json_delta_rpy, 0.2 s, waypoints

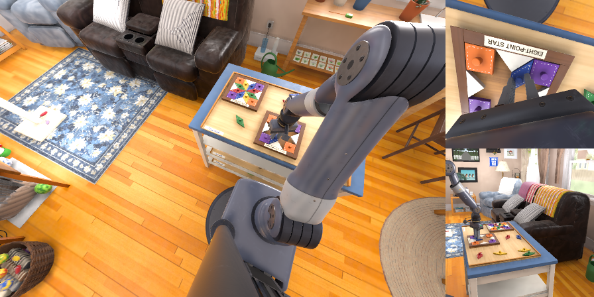R 431 89 39, 0 0 -100, -50 86 0, 22. Base. Head 25 66. Camera -5 179 693, 37 17 -91, 42 -91 0

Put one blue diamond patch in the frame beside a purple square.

{"arm": {"position": {"x": 0.0, "y": 0.1, "z": -0.2}, "rotation": {"roll": 0.1, "pitch": 0.0, "yaw": -0.1}, "grip": 0.28}, "head": {"pan": -0.1, "tilt": -0.1}}
